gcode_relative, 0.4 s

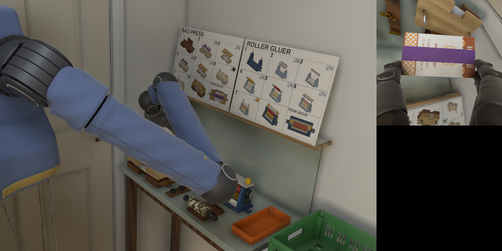R 725 -73 238, 66 28 -70, -22 96 17, 152, tips 0 -96 174, 15 92 177, -15 95 176. Base. Camera -421 -1088 837, 74 57 -35, 63 -78 5

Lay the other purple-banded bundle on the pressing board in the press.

G91 G1 X3.2 Y2.9 Z-7.8 A-2.2 B5.4 C-2.2 S151.6
